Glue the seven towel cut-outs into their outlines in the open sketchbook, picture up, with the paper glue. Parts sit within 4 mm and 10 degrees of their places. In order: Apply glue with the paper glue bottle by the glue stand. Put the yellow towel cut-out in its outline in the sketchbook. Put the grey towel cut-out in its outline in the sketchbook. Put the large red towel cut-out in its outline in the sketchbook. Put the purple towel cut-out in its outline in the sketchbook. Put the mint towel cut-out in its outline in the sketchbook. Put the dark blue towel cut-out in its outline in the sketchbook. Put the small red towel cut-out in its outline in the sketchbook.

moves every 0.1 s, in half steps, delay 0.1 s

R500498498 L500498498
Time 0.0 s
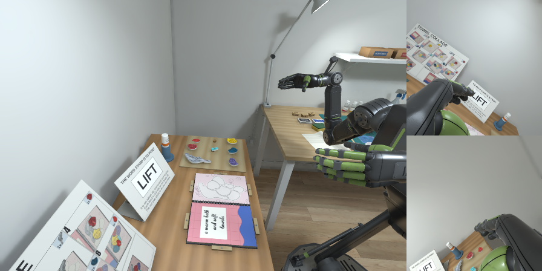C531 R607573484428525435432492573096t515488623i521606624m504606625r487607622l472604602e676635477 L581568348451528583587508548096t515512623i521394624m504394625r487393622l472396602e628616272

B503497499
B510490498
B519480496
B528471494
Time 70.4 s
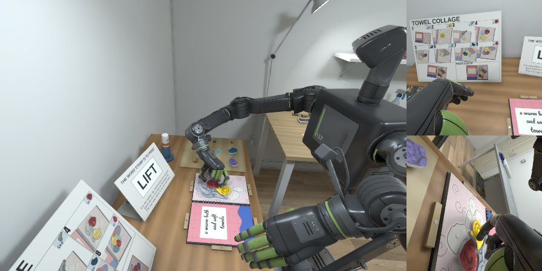C531 R515648398489590457588488454038t516511611i516584614m506545564r490543557l478541552e549600479 L536600316482588544593500537096t515512623i521394624m504394625r487393622l472396602e625598272

R534464542502506504500t499501500i499497498m500499506l500500503
R553468571502510506500t499502500m500500506r500497504l501498505
R567480591502512506500m500500506r500499503l500499503e557482613
R575492599504514506500m500500504
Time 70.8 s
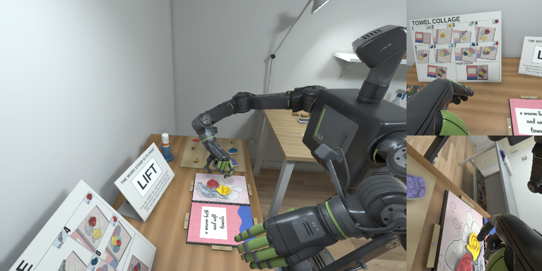C531 R522642407485590459586492450036t515512612i515582612m506544569r490542560l478541555e554598493 L536600316482588544593500537096t515512623i521394624m504394625r487393622l472396602e625598272

R571500593504512506500m500500503r500500502l500500502
R563510581504510506500r500500502
R545514559504508504500r500500502
R526512532m500500501r500500502
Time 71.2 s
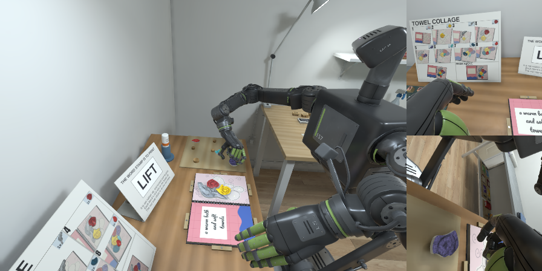C531 R537642428476590464581498441035t515512611i515582612m506544574r490541563l478540558e571594515 L536599316482588544593501537096t515512623i521394624m504394625r487393622l472396602e625599272

R512508514500502500500r500500502l501499501
hold
R502500502r500499501
Rr500499501
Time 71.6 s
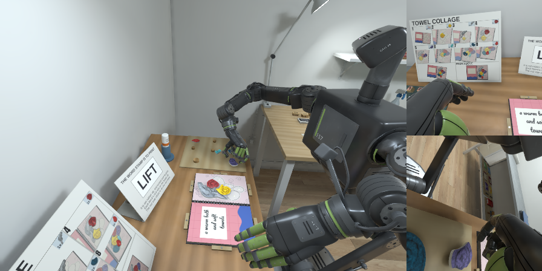C531 R540644432474590465580499439035t515512611i515582612m506544574r490541565l479539560e576593519 L536599316482588544593501537096t515512623i521394624m504394625r487393622l472396602e625599272

hold
R502506500502498500500
R504520500
R504526498502498500500
R504522500500498500500
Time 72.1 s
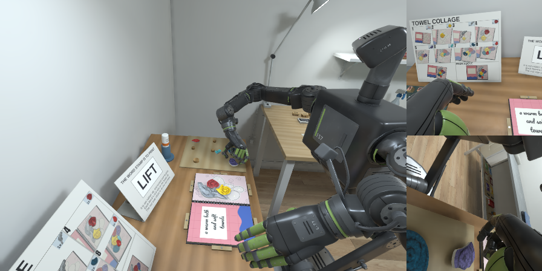C531 R540647432475591466580500440035t515512611i515582612m506544574r490540566l479539560e575595518 L536599316482588544593501537096t515512623i521394624m504394625r487393622l472396602e625599272

R502514500
hold
hold
hold
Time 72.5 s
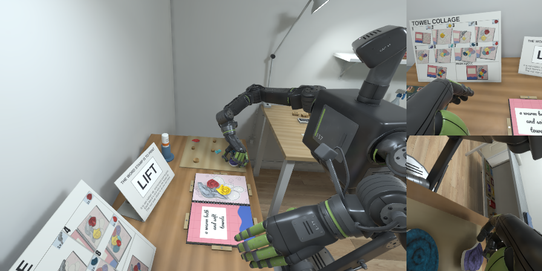C531 R540650432475590465581500441035t515513611i515582612m506544574r490540566l479539560e575596518 L536599316482588544593501537096t515512623i521394624m504394625r487393622l472396602e625599272

Rt501505495i501495495
hold
Ri501495497
Rt501504499i501496500
R502498502t501505499i501495500
Rt500502499i500499499m500500499
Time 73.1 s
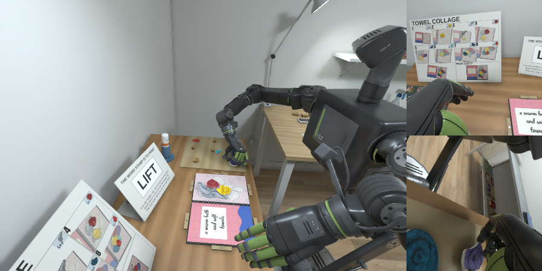C531 R540650432475590465581500441028t516517607i516576608m506544574r490540566l479539560e575596518 L536599316482588544593501537096t515512623i521394624m504394625r487393622l472396602e625599272

Rt500504499i500497498m500500497r500500497l500500498
Rl501500497
Ri501495499m500500497r500500497
Rm500500497r500500497l501500497
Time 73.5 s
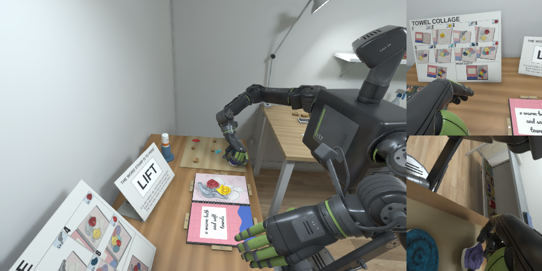C531 R540650432475590465581500441026t516519606i516576607m506544572r490540564l479539558e575596518 L536599316482588544593501537096t515512623i521394624m504394625r487393622l472396602e625599272

Rm500500497r500500497
Rm500500497l500500498
Rm500500497r500501497l500501498
R502496500
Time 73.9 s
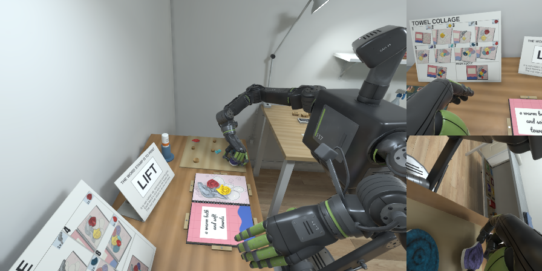C531 R540650432475590466581500441026t516519606i517575607m506544568r490540560l479539555e575596518 L536599316482588544593501537096t515512623i521394624m504394625r487393622l472396602e625599272

R502490500m500500497l500501498
R500482500500504500500
R498472496500512500500r499501499l500501499e502482506
R496470490500528500500
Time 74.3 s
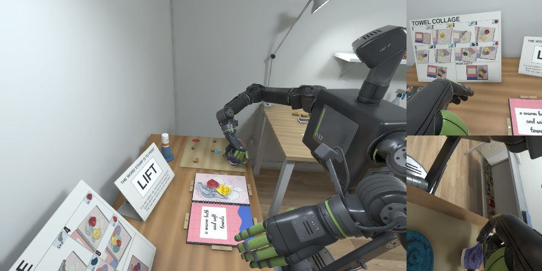C531 R540647432474591466579500439026t516519606i517575607m507544565r490541558l479540553e575595518 L536599316482588544593501537096t515512623i521394624m504394625r487393622l472396602e625599272

R492472484500546500500
R490478480500560500500
R488484478500566502500
R488486476500568502500
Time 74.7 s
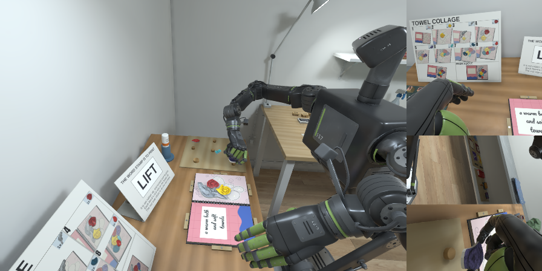C531 R537642428462591481546501411026t516519606i517575607m507544565r490541558l478541553e578591521 L536599316482588544593501537096t515512623i521394624m504394625r487393622l472396602e625599272

R488488476498566500500
R488490476498564500500
R488494476498566500500
R486496474500570502500
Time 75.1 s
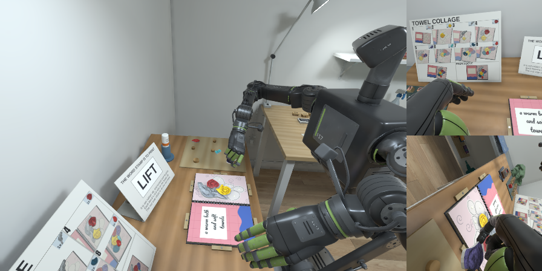C531 R534640423458591501498500400026t516519606i517575607m507544565r490541558l478541553e574593518 L536599316482588544593501537096t515512623i521394624m504394625r487393622l472396602e625599272

R482496472500574502500
R478496470498580502500
R478500470498582502500
R480502472500580502500
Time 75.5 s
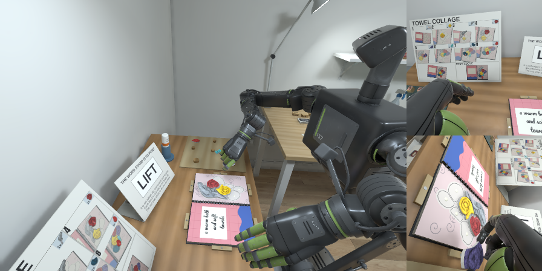C531 R530640418464591520450499414026t516519606i517575607m507544565r490541558l478541553e565600508 L536599316482588544593501537096t515512623i521394624m504394625r487393622l472396602e625599272

R480506474502578500500
R480510476502580500500
R480514476502580502500
R482520478502576502500e473512394
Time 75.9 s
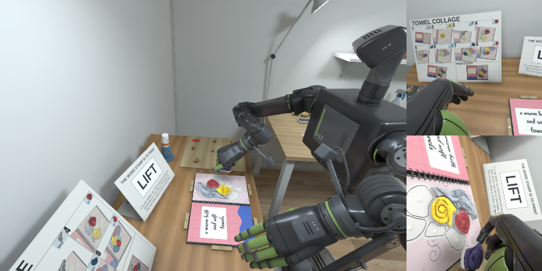C531 R525642412481591537410499457026t516519606i517575607m507544565r490541558l478541553e554609484 L536599316482588544593501537096t515512623i521394624m504394625r487393622l472396602e625598272

R484524482502566500500e467468418
R484528486502554500500e465440436
R490524492500538502500e476452456
R496516498500518502500e490476478
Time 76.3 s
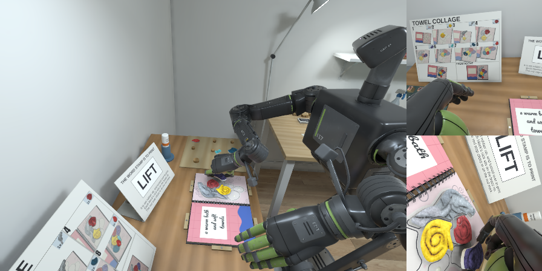C531 R522649408500591542400499504026t516519606i517575607m507544565r490541558l478541552e547602464 L536600316482588544593500537096t515512623i521394624m504394625r487393622l472396602e625599272

R500506502e496490494
R502502504
hold
hold
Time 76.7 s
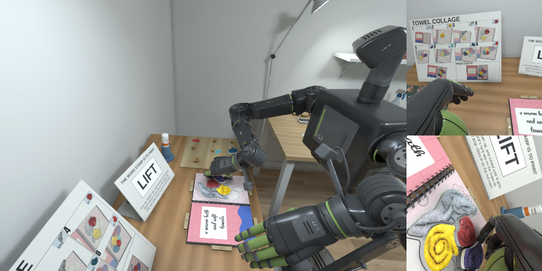C531 R522650408501591542400498506026t516519606i517575607m507544565r490541558l478541553e546601463 L536599316482588544593501537096t515512623i521394624m504394625r487393622l472396602e625599272

hold
R502500500498500498500
R502500502498498498500e498490502
R500502502498498500500e496484502
R500504502e496484500
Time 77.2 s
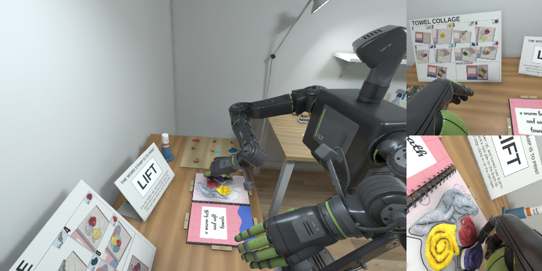C531 R522650408502591542400499505026t516519606i517575607m507544565r490541558l478541553e546601463 L536599316482588544593500537096t515512623i521394624m504394625r487393622l472396602e625599272

hold
hold
hold
Rt500502500i500498500
Rt500501500i500500501e498494498
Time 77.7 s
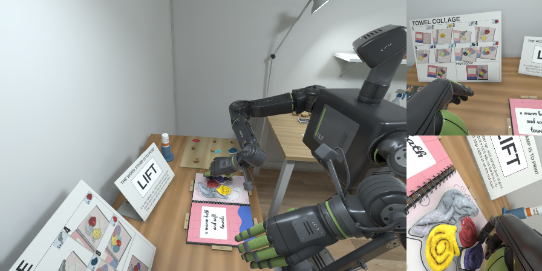C531 R522651408501591541400499505025t516519606i516575607m507544565r490541558l478541553e546598463 L536599316482588544593501537096t515512623i521394624m504394625r487393622l472396602e625598272

Rt499498500i500502500
Rt499496502i499504502
hold
hold
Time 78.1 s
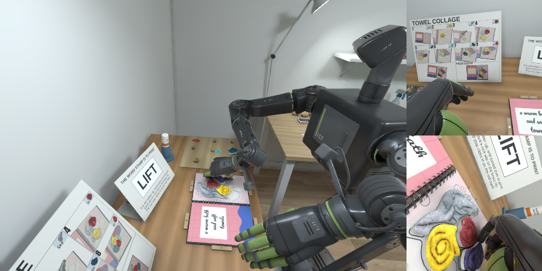C531 R522651408501591541400499505030t515516608i516578608m507544565r490541558l478541552e546597463 L536599316482588544593501537096t515512623i521394624m504394625r487393622l472396602e625598272

Ri500501501
hold
R502498504t501499501e498492498
R502496504t501498501e496484498
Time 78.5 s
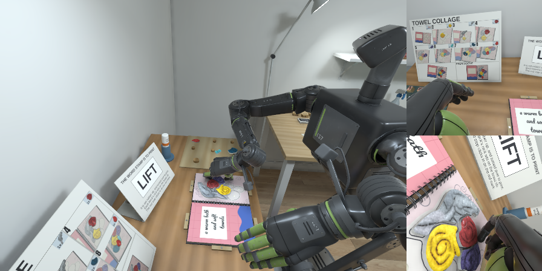C531 R522651408501591541400499505031t515516608i516579609m507544565r490541558l478541552e546597463 L536599316482588544593501537096t515512623i521394624m504394625r487393622l472396602e625598272

R502492502e494478498
R502486502e494476496
R504474514500506500500m500500503r500500502l500500502e494468504
R506460534500516500500m500500506r500500504l500500503e494450514
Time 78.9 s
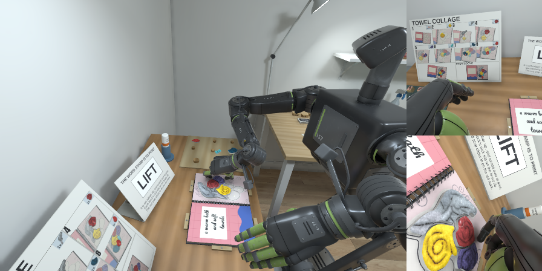C531 R522648409502591541400499507033t516514609i516579609m507544565r490541558l478541553e544591463 L536599316482588544593501537096t515512623i521394624m504394625r487393622l472396602e625599272

R507458564500530500500m500499507r500499504l500499503e496436530
R511466596500546498500m500500506r500500502l500500503e501426546
R515478618500556498500r500500502e509426560 Le504498500
R515488626500560498500m500500502r500500502l500500502e517424566
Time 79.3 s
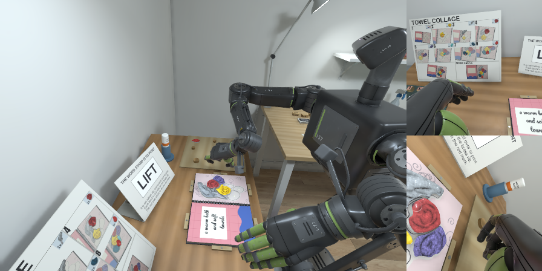C531 R525641428515591539407500537032t516514609i516579609m507544573r490541562l478541557e545576474 L536599316482588544593501537096t515512623i521394624m504394625r487393622l472396602e625598272

R517504626500560498500e521440560
R515512618500558498500r500500502e523448552
R513516592500544498500r500500502l501500501e520466540
R507514554500524498500e512490524
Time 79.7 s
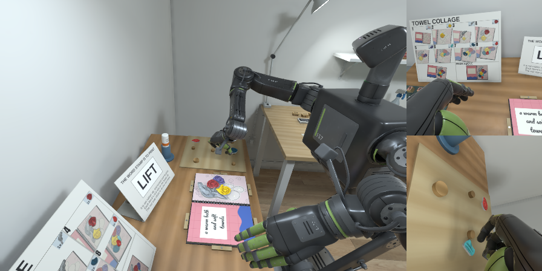C531 R528644452531591529429501571032t516514609i516579609m507543574r490541565l478540558e549565486 L536599316482588544593501537096t515512623i521394624m504394625r487393622l472396602e625599272

R504508522500510500500l501499501
Rr500499501
hold
Rl500499501
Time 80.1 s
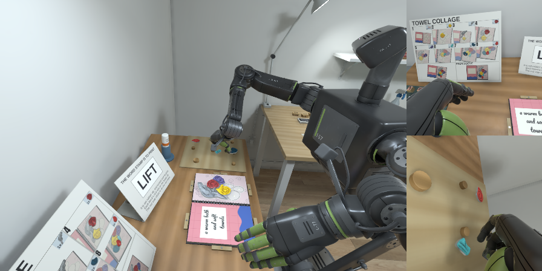C531 R529645454532591528433501574032t516514609i516579609m507543574r490540566l479539559e550565487 L536599316482588544593501537096t515512623i521394624m504394625r487393622l472396602e625599272

hold
R502496502t501512498i501489499
R502492502t500503499i500498499r500500499l500500499
R500488504500502500500t500502498i500497499r500501500l501500500
R500488510500506500500t500501499i500498499
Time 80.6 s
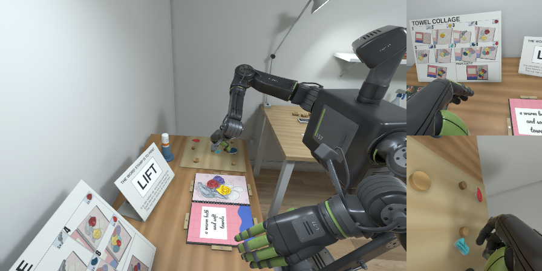C531 R529643454532591528433501574025t516519608i516575608m507543574r490540566l478539559e550564487 L536599316482588544593501537096t515512623i521394624m504394625r487393622l472396602e625599272

R498496516500510500500t500499500i501494499m500500499r500500499l500500499
R496510520500514500500t501502500i501495500m500500501r500499500l500501500
R496518520500514498500t501504499i501497500r500499500
R498516514r500500501l500500501
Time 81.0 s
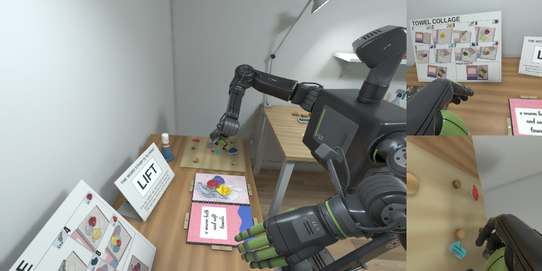C531 R528645458535590525440502580021t517520607i517569608m507543574r490540566l479539559e551566489 L536599316482588544593501537096t515512623i521394624m504394625r487393622l472396602e625599272

R502510506500502500500i500499500
R502504502t500500499i500498499r500501500
Rt500502499i500496498m500500497r500501498l501500498
Rt500499500i500499500m500500499r500500499l501500500
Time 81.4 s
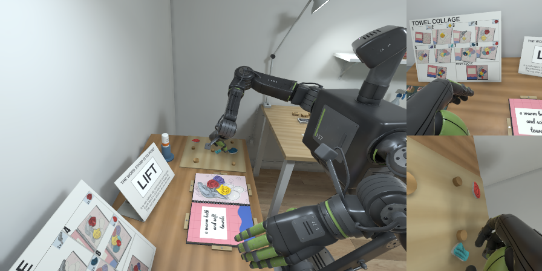C531 R528647458535590524441502581017t517523606i517568607m506543575r490540566l478539560e551567489 L536599316482588544593501537096t515512623i521394624m504394625r487393622l472396602e625599272

Rt500503500i500498500m500500498r500500498l500500498
R502504502t500501501i499502501m500500502r500500501l500500501
R500518502500500502500
R500524504
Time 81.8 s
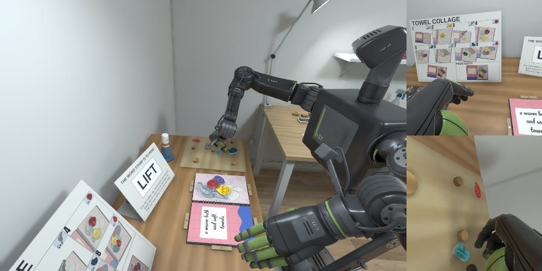C531 R527649458535590525441501580015t517525606i517567607m507543574r490540565l479539559e550568489 L536599316482588544593501537096t515512623i521394624m504394625r487393622l472396602e625599272

R502522504i500501500
R502512502
hold
R502500502
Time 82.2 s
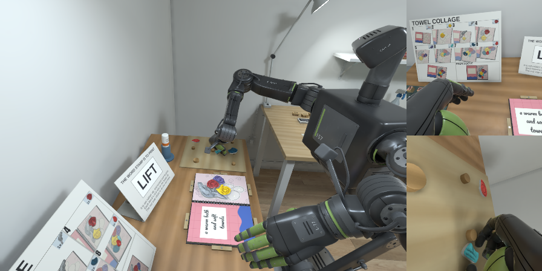C531 R527652458535591525441501580015t517525607i517568607m507543575r490540566l479539560e550570488 L536599316482588544593501537096t515512623i521394624m504394625r487393622l472396602e625599272

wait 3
Rt501505500i501496501
hold
Ri500495501
Ri500495500
Rt500501500i500495500
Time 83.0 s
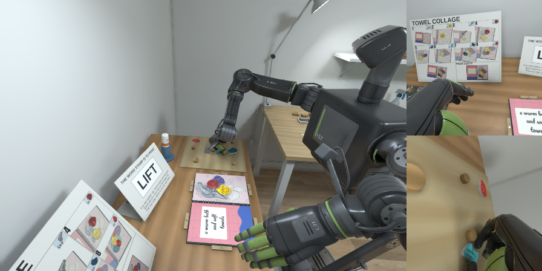C531 R527652459535591525441501581008t518530607i518564608m507543575r490540566l479539560e550570488 L536599316482588544593501537096t515512623i521394624m504394625r487393622l472396602e625599272

Rt500501500i501495500
Rt500503500i501495500
Rt500503500i501495500
Rt500500499i500499499
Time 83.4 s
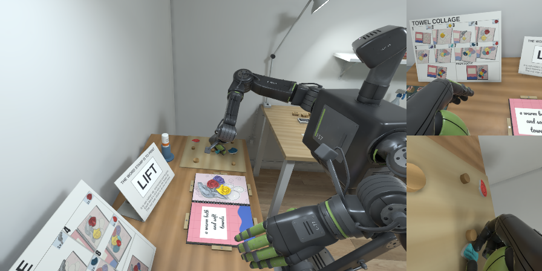C531 R527652458535591525441501581004t518532607i518559608m507543575r490540566l479539560e550570488 L536599316482588544593501537096t515512623i521394624m504394625r487393622l472396602e625599272

Rt500502498i500497498m500500498r500500499l500500499
Rt500503498m500500497r500500497l501500497
Ri501496498m500500497
Rm500500497r500500497
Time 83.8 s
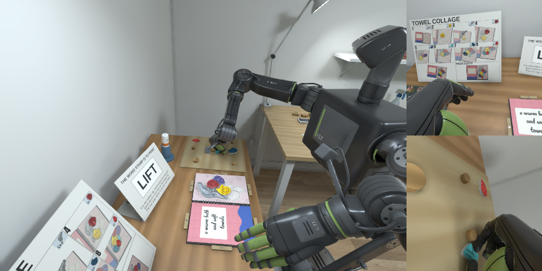C531 R527652458535591524441501581004t518532606i518559608m507543573r490540565l479539559e550570488 L536599316482588544593501537096t515512623i521394624m504394625r487393622l472396602e625599272

Rm500500497r500500497l500500498
Rm500500497l500500498
Rt500503499i500495498m500500497r500500497l500500498
R500494502i501494497m500500497r500500497l501501498
R502486500t500504498m500500497l501501498
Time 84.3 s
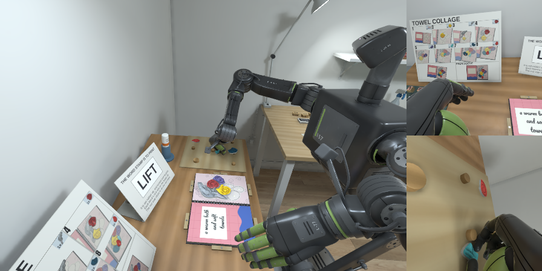C531 R527652458535591524441501580003t518533606i518559608m507543568r490540560l479539555e550570489 L536599316482588544593501537096t515512623i521394624m504394625r487393622l472396602e625599272

R502474492500494502500i501494498m500500497r500501497l500501498
R502466482502482502500t500502499i500496499m500501498r500501498
R504462458502458502500i500497499m500501500r499502500e496468480
R509462436502438502500l500500501e492464464
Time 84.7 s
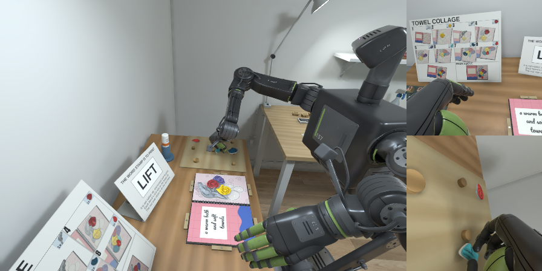C531 R527647456532591527436500577003t518533607i518559608m507544565r490541558l479540553e550567488 L536599316482588544593501537096t515512623i521394624m504394625r487393622l472396602e625599272

R509468424504426504500m500500502r500500502e492464464
R509478420502422504500e492476460
R509486422502422504500t500503498i501496498r500500501e494480468
R509490426500424504500r500501499e498482476
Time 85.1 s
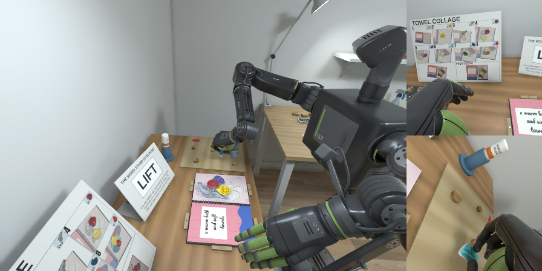C531 R528641441512590541406497533004t518532607i518559608m507544566r490541559l478540553e549560480 L536600316482588544593500537096t515512623i521394624m504394625r487393622l472396602e625599272

R509496426498424504500t500504497i501495497m500500498l500501499e500486484
R509500424498420504500t500505497i501494497r500501498l500501498e500488490
R509504424498418504500m500500497r500501498e502492496
R509508424496418504500m500501498e502498506
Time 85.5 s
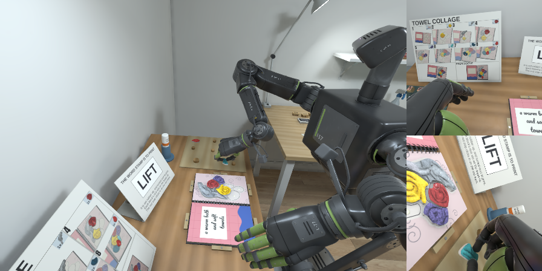C531 R529640424484590540403494475004t518533607i518559608m507544565r490542558l478541553e548557476 L536599316482588544593500537096t515512623i521394624m504394625r487393622l472396602e625599272

R509514426496418504500r500500498e500516522
R507520430496422504500e498536534
R505526444496436502500
R502528460496452500500
